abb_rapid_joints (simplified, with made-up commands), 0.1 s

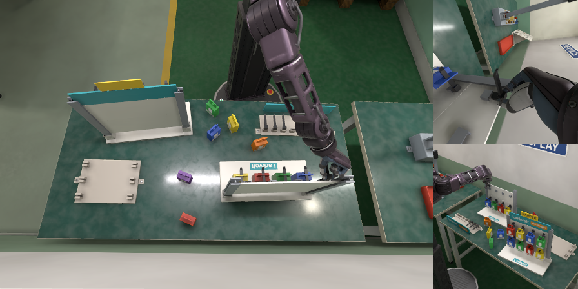R joints 88 17 -134 57 21 8 36, 685 -68 286, 63 -10 -77, 16 99 0, 3, tips 13 29 104, 13 51 105, 5 38 53, -9 35 47, -18 35 43. Torso joints 823. Base. Camera 746 -446 920, -33 11 -94, 20 98 4
MoveAbsJ [87.6,17.4,-134.1,56.6,21.4,7.5,35.7], v10, fine, tool0;
g_MoveTo 3.1;
Set_thumb [12.9,28.5,103.9];
Set_index [13.1,50.8,104.9];
Set_middle [5.4,37.7,53.1];
Set_ring [-8.8,35.3,47.3];
Set_little [-18.4,34.9,42.8];
Set_torso [823.3];
Set_base [0.0,0.0,0.0];

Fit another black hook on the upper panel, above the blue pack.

MoveAbsJ [86.8,16.9,-134.2,55.6,21.4,7.4,35.8], v40, fine, tool0;
g_MoveTo 0.0;
Set_thumb [16.2,51.4,93.9];
Set_index [17.0,28.1,94.4];
Set_ring [-9.0,35.5,47.2];
Set_little [-18.1,34.9,42.7];
Set_base [0.0,-0.2,0.0];
